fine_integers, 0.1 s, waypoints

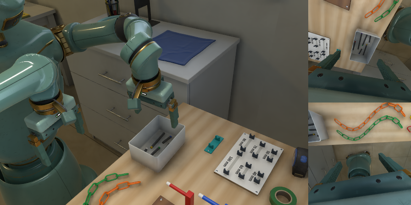R 465 -113 932, -1 0 -100, 0 -100 0, 110. L 626 77 937, 0 17 -99, -100 8 2, 110. Camera 924 -395 1402, -43 68 -60, 87 49 -7
46475,-11258,93187,31395,-6,-118,11000,62551,7687,93718,-20496,22182,1925,11000

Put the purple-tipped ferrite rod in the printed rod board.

46465,-11274,91187,31412,-5,-15,11000,62547,7667,91718,-20480,22140,1863,11000
